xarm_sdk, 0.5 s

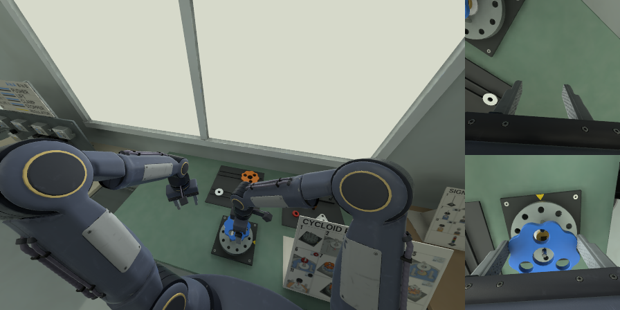R 344 59 121, 0 0 -100, -100 1 0, 101. L 355 297 181, 0 0 -100, -53 85 0, 61. Base. Camera 54 23 762, 73 19 -65, 25 -97 0
right.set_servo_cartesian([344.2, 59.0, 120.8, -179.8, -0.2, -90.4])
right.set_gripper_position(778)
left.set_servo_cartesian([355.3, 296.9, 181.1, 179.8, 0.0, -148.0])
left.set_gripper_position(468)
base.move(0.0, 0.0, 0.0)

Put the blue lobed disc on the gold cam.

right.set_servo_cartesian([343.8, 58.7, 86.1, -179.8, -0.1, -90.4])
right.set_gripper_position(702)
left.set_servo_cartesian([355.4, 296.9, 181.1, 179.8, 0.0, -148.0])
base.move(0.1, 0.1, 0.0)
